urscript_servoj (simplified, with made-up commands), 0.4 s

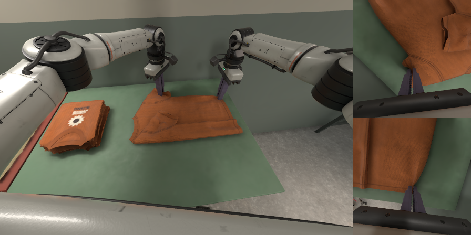R joints 91 14 -100 43 -83 84 -74, 628 -171 815, 1 0 -100, 98 22 1, 5. L joints 93 6 -107 36 -75 82 -82, 631 130 814, 0 0 -100, -94 35 0, 6. Torso joints 275. Base. Head 5 52. Camera 144 7 1237, 61 5 -79, 9 -100 0
right: servoj([1.5852, 0.2429, -1.7384, 0.7502, -1.4423, 1.4657, -1.2948])
right: rq_move(245)
left: servoj([1.6156, 0.1040, -1.8709, 0.6232, -1.3022, 1.4358, -1.4388])
left: rq_move(243)
set_torso([0.275])
set_base([0.000, 0.000, 0.0000])
set_head([0.0856, 0.9075])

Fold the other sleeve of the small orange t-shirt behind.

right: servoj([1.5834, 0.2668, -1.7413, 0.7944, -1.4447, 1.4586, -1.2735])
right: rq_move(242)
left: servoj([1.6199, 0.1373, -1.8746, 0.6918, -1.3079, 1.4200, -1.4059])
left: rq_move(241)
set_head([0.0831, 0.9076])
